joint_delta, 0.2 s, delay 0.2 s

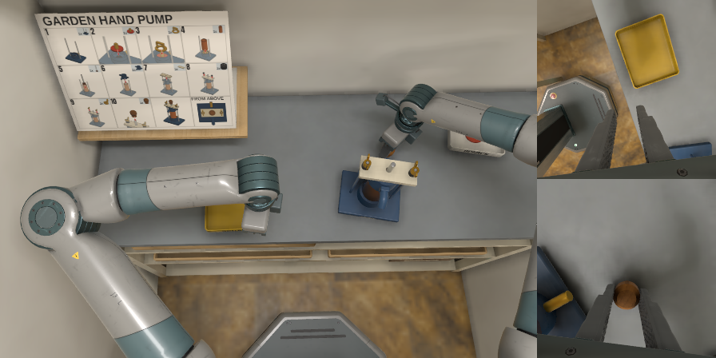R joints 102 25 -126 80 -72 63 5, 697 -197 829, 0 0 -100, 67 -74 0, 36. L joints 103 44 -88 130 104 -93 -14, 451 179 1009, 0 0 -100, 98 -18 0, 31. Torso joints 654. Base. Camera 208 165 1916, 35 -1 -94, -2 -100 0

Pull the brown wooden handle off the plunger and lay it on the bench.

R501500500500501501500518 L500500500500500499500500 B500500500
